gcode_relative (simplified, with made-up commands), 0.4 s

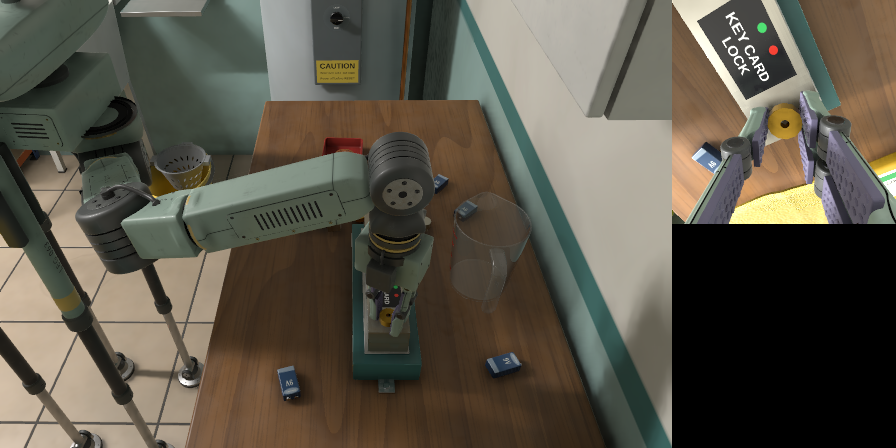R 748 -293 117, 0 1 -100, 93 -38 0, 23. Base. Camera 730 -742 702, -9 73 -68, 99 10 -2

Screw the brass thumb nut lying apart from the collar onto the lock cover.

G91 G1 X0.0 Y0.3 Z-0.1 A0.2 B0.0 C-47.6 S19.8
